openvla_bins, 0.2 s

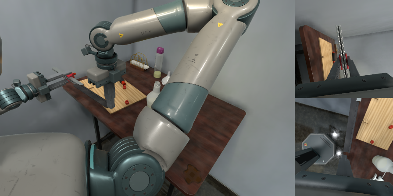R -140 25 631, -6 79 61, 61 -45 65, 0. L -389 -110 816, 60 -44 66, 7 -80 -60, 27. Base. Camera 565, 7 -80 -60

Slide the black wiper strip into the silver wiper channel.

125 137 138 126 128 128 0 128 128 128 128 128 128 35 128 128 128
